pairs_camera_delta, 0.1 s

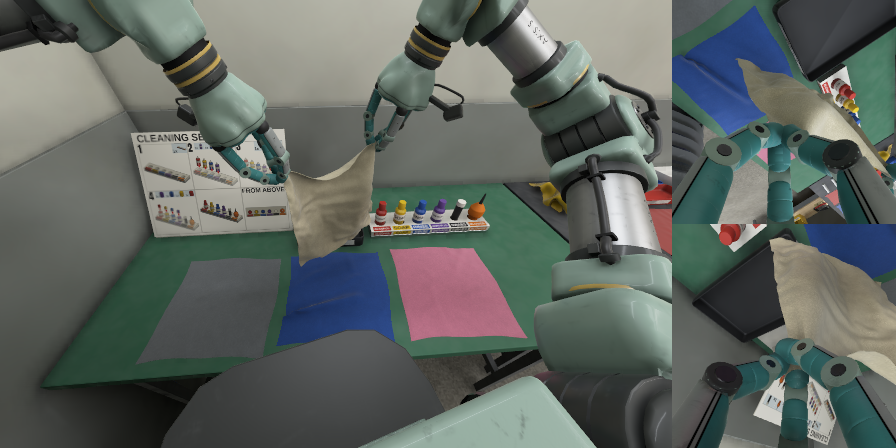R 79 -167 451, -32 53 78, -83 24 -50, 0, tips 0 -2 146, 10 -4 148, 6 9 145. L -100 -85 376, 33 52 79, -12 -81 58, 0, tips 0 4 148, 6 -3 148, -4 -7 146. Base. Head -17 43. Camera 506, 0 -73 -68

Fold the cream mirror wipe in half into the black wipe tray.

R: position x=+2 y=-1 z=+6 rotation rx=+1.7 ry=-0.9 rz=-2.5 grip=+46 thumb thumb_x=+0 thumb_y=+25 thumb_z=-18 index index_x=-39 index_y=-13 index_z=-32 middle middle_x=+24 middle_y=-27 middle_z=-30 | L: position x=+0 y=-3 z=-4 rotation rx=-0.6 ry=-0.4 rz=+1.1 grip=+43 thumb thumb_x=+0 thumb_y=-30 thumb_z=-22 index index_x=-35 index_y=+20 index_z=-32 middle middle_x=+30 middle_y=+22 middle_z=-29 | base forward=+0 left=+0 turn_left=+0.0 | head pan=-0.1 tilt=+0.0
